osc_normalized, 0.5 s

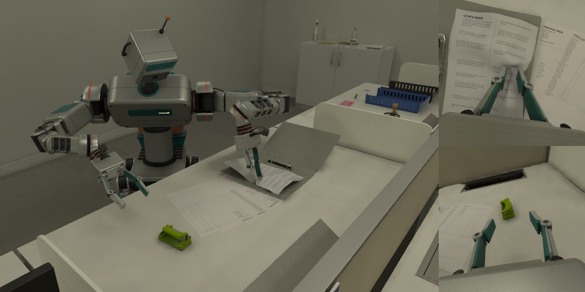R 918 22 112, 62 65 -44, 73 -69 0, 85. L 657 469 39, 24 25 -94, 73 -69 0, 26. Camera 1904 246 728, -91 5 -41, 6 100 0

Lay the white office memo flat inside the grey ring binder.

[0.000, 0.000, 0.000, 0.000, 0.000, 0.000, -0.18, -0.001, 0.001, 0.150, 0.000, 0.000, 0.000, 0.59]
